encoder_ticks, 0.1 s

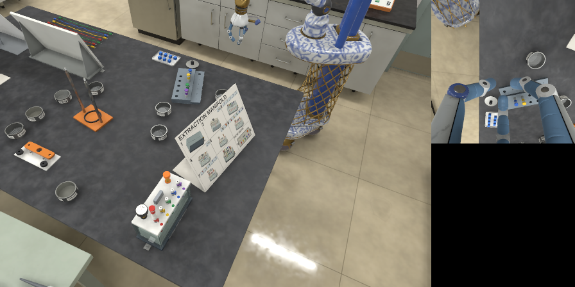R joints -16 50 32 48 -24 87 1, 583 293 1091, 1 0 -100, 78 63 1, 28, tips 0 -22 147, 19 11 147, -19 11 147. Torso joints 574. Base. Camera 800 1661 1924, -6 -62 -78, -100 5 4
1863,2617,2415,2596,1770,3032,2056,28,0,-22,147,19,11,147,-19,11,147,574,0,0,2048

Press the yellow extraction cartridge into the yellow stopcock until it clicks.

1864,2617,2415,2596,1770,3032,2055,28,0,-21,147,19,10,147,-18,11,147,574,39,-8,2061
